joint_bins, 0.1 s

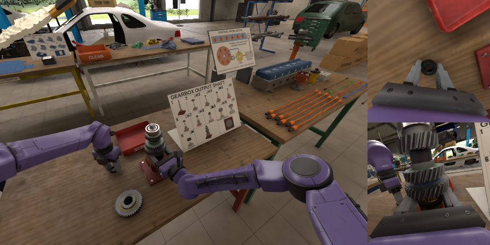R joints 89 12 59 93 -53 57 120, 578 142 119, 72 69 3, 69 -72 0, 58. L joints 107 53 54 87 80 81 -1, 550 341 23, 0 0 -100, -11 -99 1, 38. Torso joints 670. Base. Camera 137 4 619, 79 3 -62, 4 -100 0

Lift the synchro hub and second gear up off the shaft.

128 128 128 128 128 128 128 117 127 128 128 128 128 127 128 76 128 128 128 128
